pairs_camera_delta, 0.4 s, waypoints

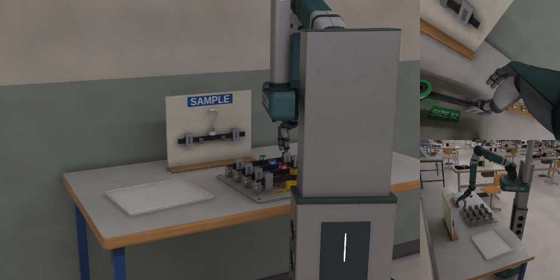R 297 36 2047, 1 98 22, -11 -21 97, 43, tips 15 18 123, 21 76 125, 4 76 125. Base. Camera 593, -1 -97 -23

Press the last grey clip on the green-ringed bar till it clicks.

position x=+6 y=-26 z=-3 rotation rx=-0.4 ry=-1.1 rz=-1.8 grip=-41 thumb thumb_x=+3 thumb_y=+31 thumb_z=-8 index index_x=-1 index_y=-20 index_z=-5 middle middle_x=+0 middle_y=-11 middle_z=-3 | base forward=+0 left=+0 turn_left=+0.0
